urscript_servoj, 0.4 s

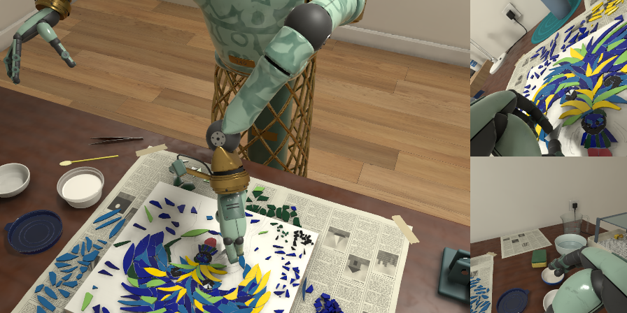R joints 171 19 -33 134 -57 30 83, 406 -277 233, 48 57 -67, 74 -67 -3, 81, tips 13 -10 103, 18 89 104, 3 90 105. L joints 108 0 26 76 87 46 -62, 510 138 38, 0 0 -100, -80 -60 0, 4, tips 15 -26 91, 16 -49 92, 6 -37 55. Torso joints 624. Camera 954 335 725, -67 -28 -69, -39 92 0
servoj([2.9871, 0.3380, -0.5720, 2.3347, -0.9980, 0.5208, 1.4493]) # right
rq_move(0) # right
set_thumb([0.013, -0.010, 0.103]) # right
set_index([0.018, 0.089, 0.104]) # right
set_middle([0.003, 0.090, 0.105]) # right
servoj([1.8880, 0.0051, 0.4480, 1.3248, 1.5108, 0.8048, -1.0852]) # left
rq_move(241) # left
set_thumb([0.015, -0.026, 0.091]) # left
set_index([0.016, -0.049, 0.092]) # left
set_middle([0.006, -0.037, 0.055]) # left
set_torso([0.624])

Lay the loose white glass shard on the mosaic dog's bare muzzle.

servoj([2.9856, 0.3373, -0.5703, 2.3336, -0.9965, 0.5203, 1.4496]) # right
servoj([1.8739, 0.0110, 0.4380, 1.3202, 1.4818, 0.7752, -1.0955]) # left
rq_move(255) # left
set_thumb([0.015, -0.031, 0.089]) # left
set_index([0.016, -0.045, 0.090]) # left
